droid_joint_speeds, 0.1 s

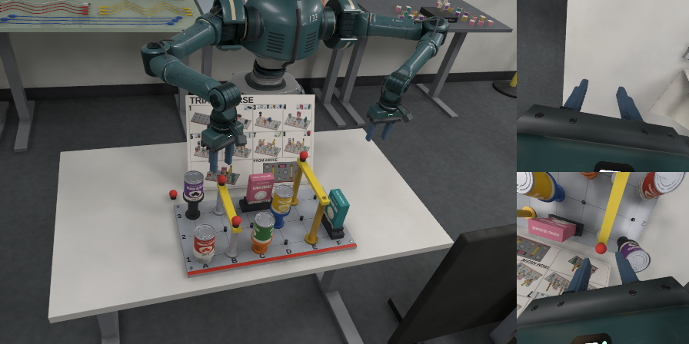R joints 82 53 -76 83 -96 95 -1, 528 -337 198, 3 1 -100, 49 -87 0, 45. L joints 107 57 -120 116 -88 72 57, 403 255 140, -1 0 -100, 1 -100 0, 52. Torso joints 421. Base. Camera 1367 -590 934, -70 31 -65, 30 95 12

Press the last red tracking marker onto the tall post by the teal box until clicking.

[-0.19, 0.78, 0.20, 0.60, 0.12, -0.44, -0.18, 0.59, 0.00, 0.01, 0.00, -0.01, 0.00, 0.00, -0.01, 0.52, 0.000, 0.000, 0.000, 0.00]
